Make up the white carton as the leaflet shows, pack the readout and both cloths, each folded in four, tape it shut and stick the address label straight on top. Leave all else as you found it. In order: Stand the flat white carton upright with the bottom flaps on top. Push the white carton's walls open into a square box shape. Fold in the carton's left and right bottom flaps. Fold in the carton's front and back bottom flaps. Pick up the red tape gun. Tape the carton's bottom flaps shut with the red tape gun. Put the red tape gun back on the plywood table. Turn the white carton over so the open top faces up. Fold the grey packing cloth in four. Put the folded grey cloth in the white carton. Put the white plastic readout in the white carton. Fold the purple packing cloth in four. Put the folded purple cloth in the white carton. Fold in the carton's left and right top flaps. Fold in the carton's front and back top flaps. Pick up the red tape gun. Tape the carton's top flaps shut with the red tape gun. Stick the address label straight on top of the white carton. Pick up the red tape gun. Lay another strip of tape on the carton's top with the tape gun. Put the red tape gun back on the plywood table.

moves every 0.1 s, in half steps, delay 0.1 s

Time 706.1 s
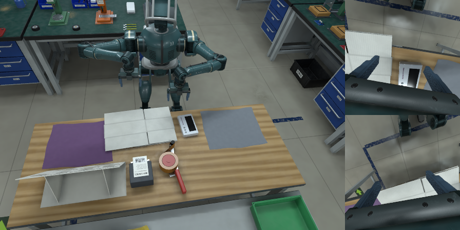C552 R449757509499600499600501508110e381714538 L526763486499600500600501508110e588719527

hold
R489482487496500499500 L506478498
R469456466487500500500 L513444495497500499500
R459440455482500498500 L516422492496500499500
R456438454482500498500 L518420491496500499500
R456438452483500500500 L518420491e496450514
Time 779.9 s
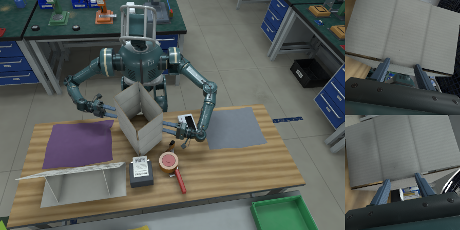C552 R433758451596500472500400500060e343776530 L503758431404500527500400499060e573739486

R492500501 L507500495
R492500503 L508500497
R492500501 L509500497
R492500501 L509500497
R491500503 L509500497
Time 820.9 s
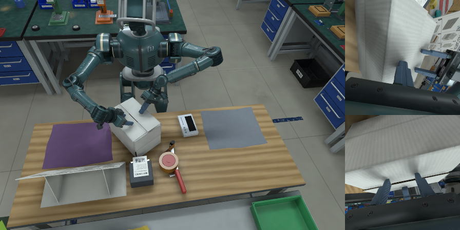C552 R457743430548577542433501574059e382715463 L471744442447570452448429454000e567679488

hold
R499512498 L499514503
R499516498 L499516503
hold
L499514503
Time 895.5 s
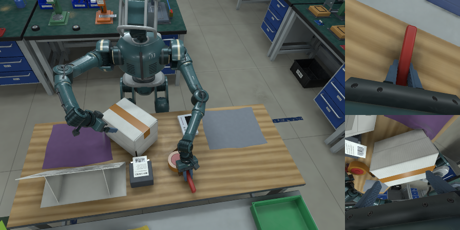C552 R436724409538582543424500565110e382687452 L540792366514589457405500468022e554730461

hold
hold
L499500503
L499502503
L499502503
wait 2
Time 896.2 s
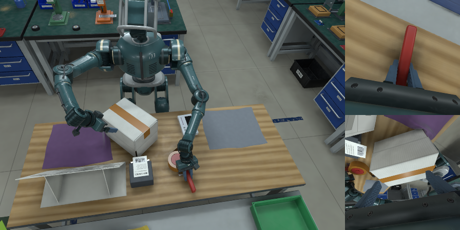C552 R436724409538582543424500565110e382687452 L540792367514589457405500468022e554730461

hold
hold
L500502500500500500538
hold
hold
hold
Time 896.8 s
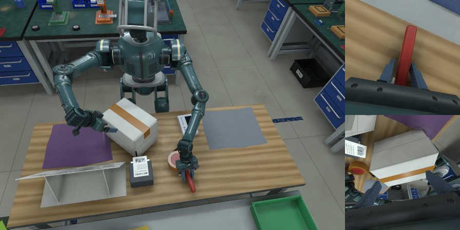C552 R436724409538582543424500565110e382687452 L540792367514589457405500468041e554730461

hold
hold
hold
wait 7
L500470513
L500438523
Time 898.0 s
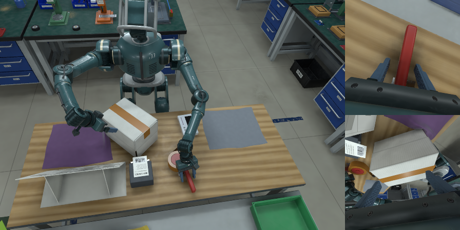C552 R436724409538582543424500565110e382687452 L540792367514589457405500468060e554730461

L499426528
L495430529500502500460
L482440538500508500460
L468446547500514500460
L461448552500518500460
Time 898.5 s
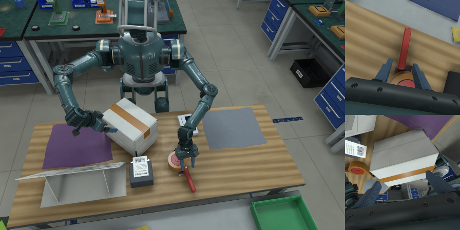C552 R436724409538582543424500565110e382687452 L537774376513589456404500472044e566724465

L459448553500518500461
L458450551500518500500
L458450551500518500500
L459450553501518502500
L459448553501518502500
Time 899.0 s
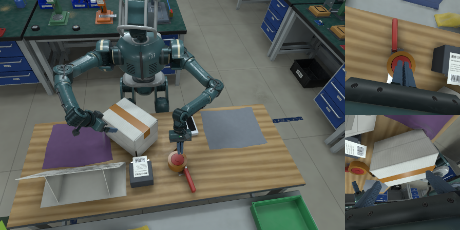C552 R436724409538582543424500565110e382687452 L526759391505588454401500489000e574719470

L461448552500518500500
L459450553500520500500
L458450551500520500500
L460450550500518500500
L459448553498518501500e503472501
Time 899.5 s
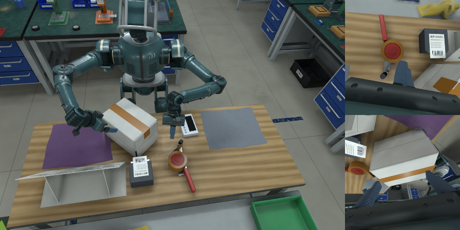C552 R436724409538582543424500565110e382687452 L515745405496588453400500507000e577714472

L458452555498518501500
L452472557501520502500
L447494559501524502500
L445500562500526500500
L444500564500526500500
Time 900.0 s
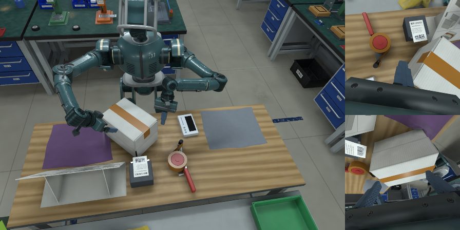C552 R436724409538582543424500565110e381687452 L501737421486587453404499527000e577709472

L444500564498524501500
L445502562498524501500
L444502564500526500500
L444500564500526500500e476492479
L446500563498526501500e470488481
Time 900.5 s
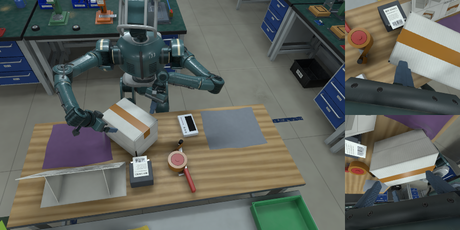C552 R436724409538582543424500565110e381687452 L486737439476587457413500550000e572709468

L448500558500524500500
L468500537501514502500
L489500512501504502500
hold
hold
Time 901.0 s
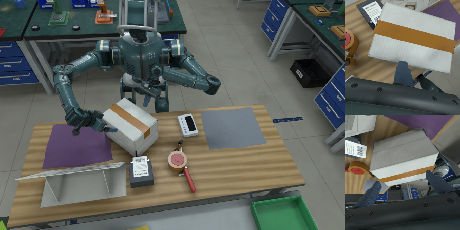C552 R437724409538582543424500565110e382687452 L477737449469586460421500561000e567708464

hold
hold
L499500498
hold
L499500498
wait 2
B499500500
B490500500
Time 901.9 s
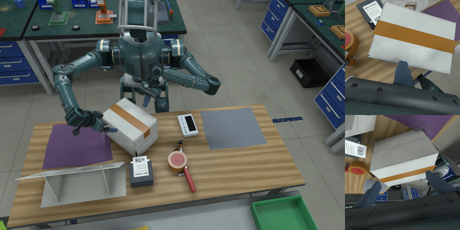C552 R436724409538582543424500565110e382687452 L477737448469587460421500561000e567708464

B478500499
B470500499
B473500499
hold
hold
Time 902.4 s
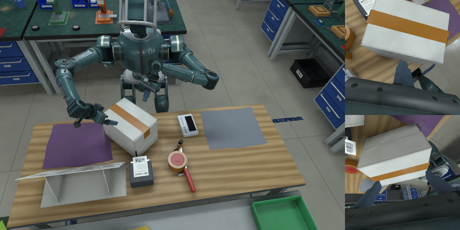C552 R435724421538582543424500565110e380687463 L476737460469586460421500561000e565708475

L500502494
hold
hold
hold
hold
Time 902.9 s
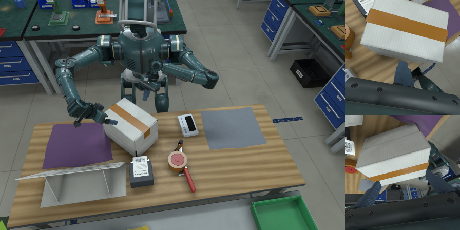C552 R435724420538582543424500566110e380687463 L476737460469587460421500561000e565708475

R502528487500498500500 L499518498
R505558473500496500500 L497536497498500501500
R506570464502494499500 L497544492497500503500
R505568466 L497544492
R506568468500496500500 L496542495498500501500
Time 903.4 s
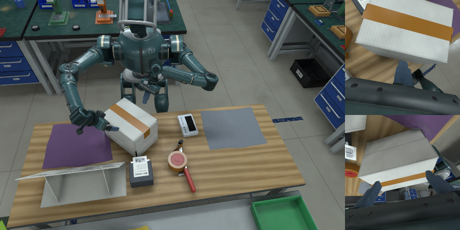C552 R436734415537582545423500563110e386693459 L475744459469586459421500561000e566712475

R506564470498496501500e550532480 L496540495498500501500
R509558488 L495538493
R511548507500498500500 L494536489
R510546516 L490534489
R512542515 L490530491
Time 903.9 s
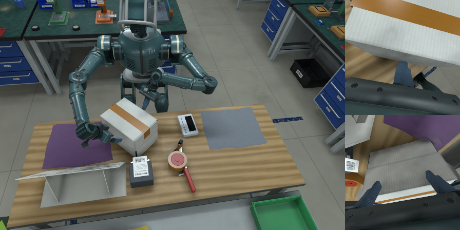C552 R438751410535582546421500561110e394702456 L474755457468585459421500561000e566719476

R508524510 L495518493
hold
R500500500 L500500500
hold
R500500500
R503498503 L497500497
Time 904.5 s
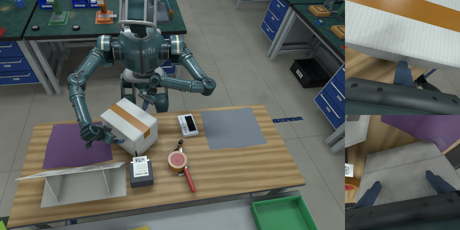C552 R440757413535582546421500561110e391704456 L473759455468585458421500561000e565722476

R505498509 L494500494
R508500510 L492500490
R507500508 L492500490
R506500506500500500500
hold
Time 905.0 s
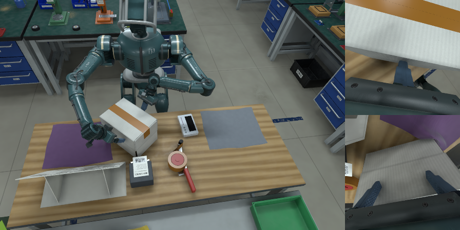C552 R440757414535582545421500562110e390704457 L472759454468586459421500561000e564722475

hold
R507482508 L495478493
R507466508503500497500e500480500 L497460492497500503500
R511470513510506492500 L509466490492508507500
R516484520518514485500 L523482488488516508500
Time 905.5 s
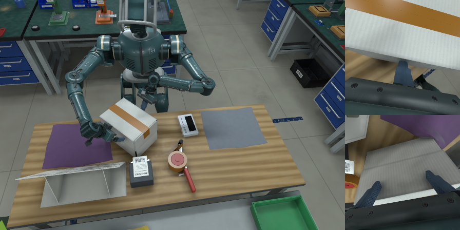C552 R440753414535582544422500562110e389701457 L472755454468586459421500561000e563720474

R517490524521518482500 L529486486489518510500
R517490524521518480500 L527486486489518510500
R519490523519518481500 L527488486489518510500e555496547
R519492525519518481500 L526488484489520512500
R519492525518516479500 L527486486489520512500
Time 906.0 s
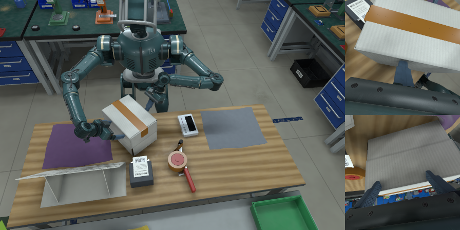C552 R443749418554568549433500574110e382704459 L480751452455579458432500573000e578719485

R521490524517518477500 L525486487491520512500
R521490524515518478500 L523488488491520512500
R519492523514516480500e462566524 L523490486491518512500
R516494516511510488500 L513492489494510508500
hold
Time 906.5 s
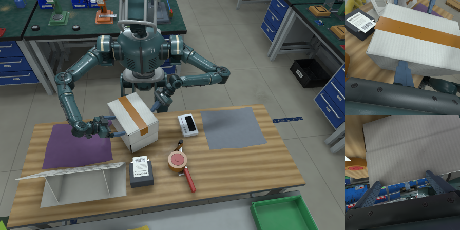C552 R446746423574549546447500585110e371713464 L488748449440571462447500585000e589719499

R506498506501498497500
hold
R499502503 L501502502
R490504497501498497500 L508504510
R481508494501496497500 L513508519500498500500
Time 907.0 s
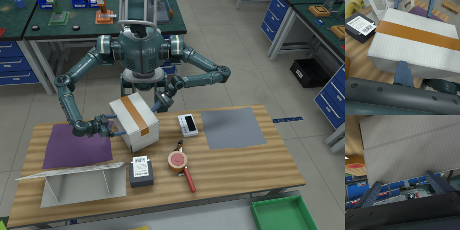C552 R446746424576546546448500585110e370716465 L488748449439569462448500585000e589719500

R483516506504496494500e496528508 L504516522
R486526520505500490500e484546516 L490526525
R486534526507500489500e479546524 L483532525
R487532528507500489500e482538521 L481532526
R487532530509500488500 L481532526
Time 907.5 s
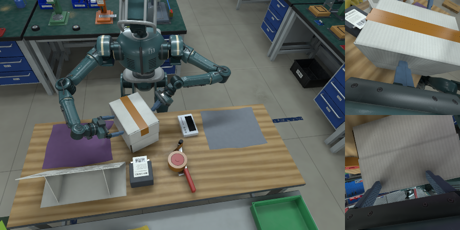C552 R442752427578538549447500585110e368724468 L487754455439569462447500585000e591721503

R488530525509500488500 L483528523
R493518515504500492500 L490518514
hold
R500500500
hold
L499500498
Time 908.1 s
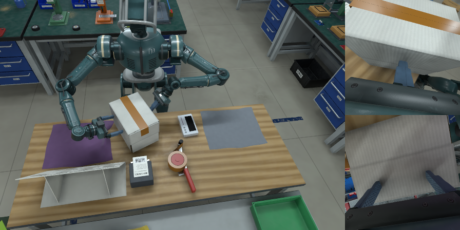C552 R440757432581531550447500585110e365730472 L484759459439569462447500585000e589725502

hold
R503500501 L497500499
R508500504 L492500496
R511500507 L489500493
R511500507 L488500491
R512500509 L488500491
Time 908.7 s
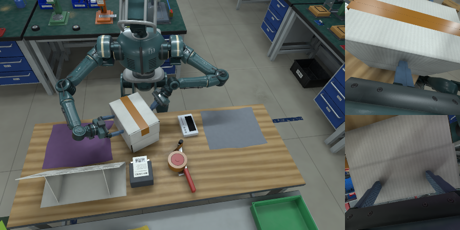C552 R441758432581531550447500585110e365730472 L483759459439570462447500585000e588726500

R514500510 L489498493
hold
hold
hold
R520500510503502497500 L498498488498506505500
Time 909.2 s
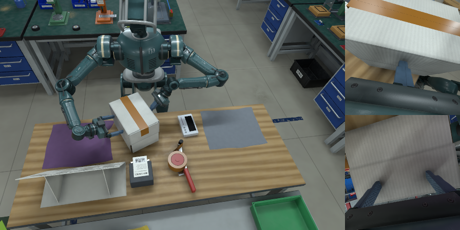C552 R441757432581531549448500585110e364730472 L483759458440571462447500585000e588726499

R525498510506506492500e499522509 L507498483496510508500
R527500510505508490500e500530511 L510498480494510508500
R527502510506508492500e500526511 L510496480494510508500
R529500509504508492500e500524511 L510498480494510508500
R529500511503508490500e500524511 L510498480494510508500
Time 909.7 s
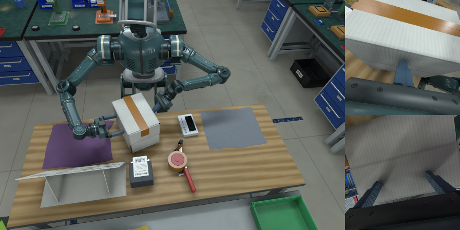C552 R443757432586524544455499589110e363734475 L487759455434567466453500589000e591724504

R529500511505508490500e500526513 L509498482496510508500
R529500509505508490500e500524513 L509498482496510508500
R529502509503506490500e502522512 L509498482497512510500
R529500509503506490500e504524511 L508498480495510510500
R530500508503508490500e503526514 L508498480494510508500
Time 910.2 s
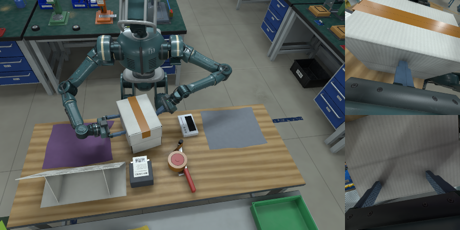C552 R447757432592515537463500593110e362740479 L492759451428563471462499593000e594722509

R531500510501508491500e503526514 L509498482496510508500
R531502510501508491500e505526513 L507498483496510508500
R530500508503508490500e505526515 L507500483496510508500
R530500508501508491500e507526514 L507500483497512510500
R530500508501508491500e507526514 L507498483499512509500
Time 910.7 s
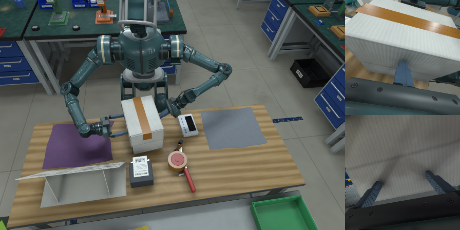C552 R451757432596507528472499596110e362746483 L497760447422558476471500596000e595723511

R530500508501508491500e507526514 L505498483498510507500
R529500509501508491500e509526514 L504500486496510508500
R524500508 L497500491
hold
L487498500
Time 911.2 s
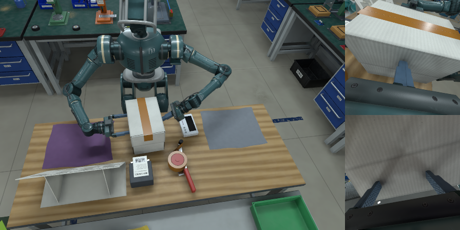C552 R454757433598500521479499598110e363751487 L501760443418554481478500597000e594725511

hold
R515498507 L487496500
R515488507 L487488500
R515476507e504504499 L485476501
R515470507e506506498 L485470501
R515472507e508506497 L485470501
R515472507e505500496 L485472501
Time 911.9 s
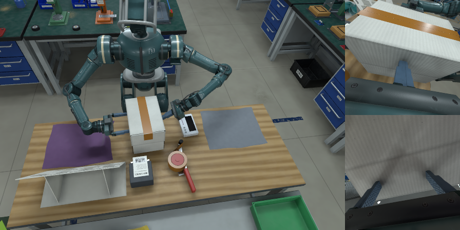C552 R454754433598501521479500598110e363751487 L501755443418554481477500597000e595724511

R515472507e502496493 L487472500
R515470507e502494493 L487470500e499488490
R515470507e502494493 L485470501
R515472505e502494493 L485472501
R515472507e502494493 L485472501
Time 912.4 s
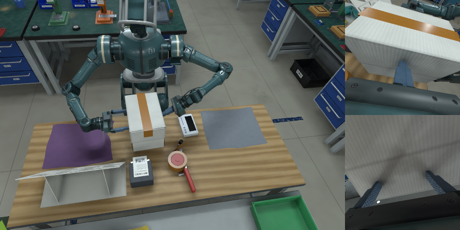C552 R454746433598501521479500598110e362750486 L501748443418554481477500597000e595721511

R515470507e502494493 L485472501
R515472507e502494493 L485472501
R515482507 L485482501
hold
hold
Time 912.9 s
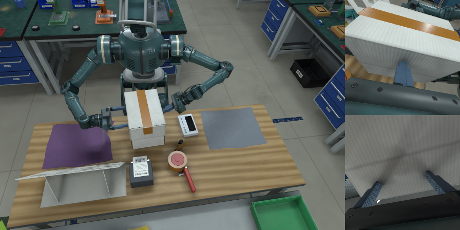C552 R454740433598501521479500598110e361747485 L501741443418554481477500597000e595719511

hold
R515500507523498505500e510510499
R515500507546498509500e509508497
R515500507553498511500
R515498507553498511500
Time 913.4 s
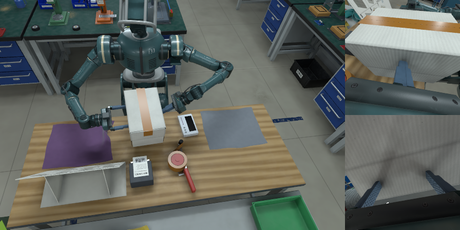C552 R454740433598500521480477595110e361748486 L501741443418554481477500597000e595719511

R515498507553498511500e508506497
R515498507555498511500
R515498507555498511500e508506497
R513500508553498513500e508506497
R513500508553498513500e507504495
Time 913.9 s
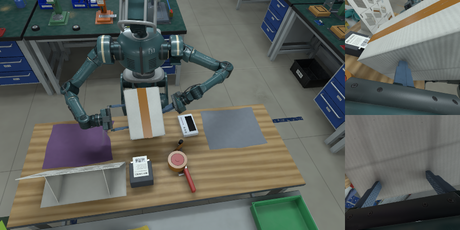C552 R454739433598500521485432572110e361748485 L501741443418554481477500597000e595719511

R515498507555498511500e508506497
R515498507553498511500e505502496
R515500507553498511500
R515498507555498511500e505502496
R515498507555498512500e508504497
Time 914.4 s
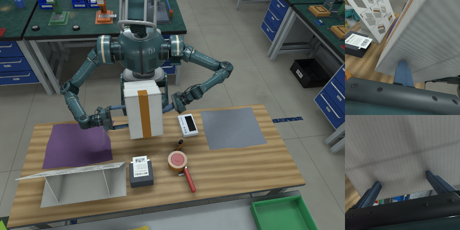C552 R454740433598500521494405529110e361747485 L501741443418554481477500597000e595719511

R515500507553498513500e507502495
R515500507553498511500e508506497
R515500507555498511500e505504496
R515498507555498511500e506504498
R515498507553498511500e508506497
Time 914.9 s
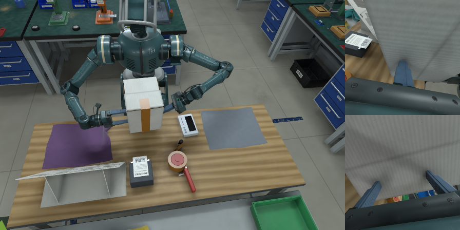C552 R454740432598500521505403478110e361747485 L501741443418554481477500597000e595719511

R513498508553498513500e505500496
R513500508553498513500e503500497
R515498507553498511500e507504495
R515500507555498511500e505502496
R515500507555498511500e506504498
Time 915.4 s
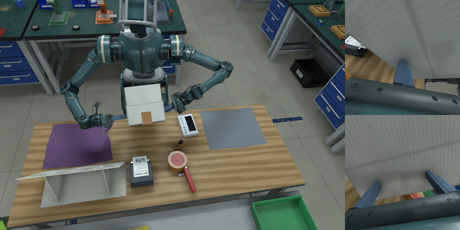C552 R454739433598500521514427434110e361747485 L501741443418554481477500597000e595719511

R515498507553498513500e508506497
R515498507553498513500e505502496
R515498507555498511500e508506497
R514500510555498511500e508506497
R513500508553498511500
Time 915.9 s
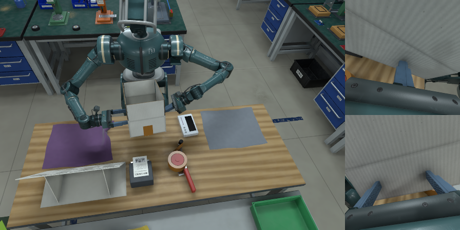C552 R454739432598500521520471406110e361748485 L501741443418554481477500597000e595719511

R515498507551498512500
R515498507532498506500e507504495
hold
hold
hold
